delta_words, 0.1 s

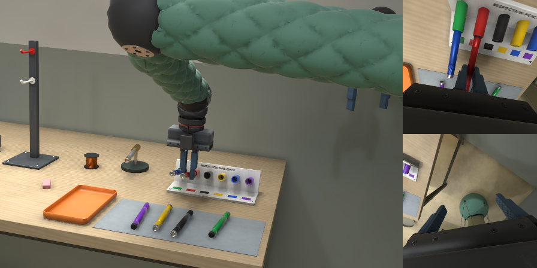R 457 238 1317, 0 100 0, 88 0 48, 110. L -2 440 1247, 0 100 -1, 97 0 -23, 13. Camera 509, 2 26 97, 100 -7 0

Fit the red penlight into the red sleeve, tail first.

R right 0 tipaway 0 L down 1 away 3 close 13
